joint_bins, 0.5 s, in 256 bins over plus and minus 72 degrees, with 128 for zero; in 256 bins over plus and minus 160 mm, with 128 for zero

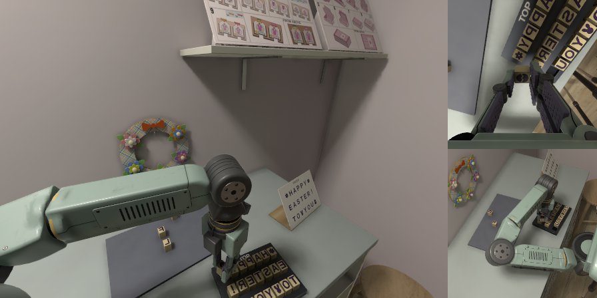R joints -34 108 67 133 65 93 -34, 482 -198 103, 6 0 -100, -94 -34 -6, 23. Torso joints 618. Base. Camera 235 -48 532, 78 -48 -41, -52 -85 0

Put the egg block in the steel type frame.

139 125 126 144 129 126 146 0 128 128 128 128
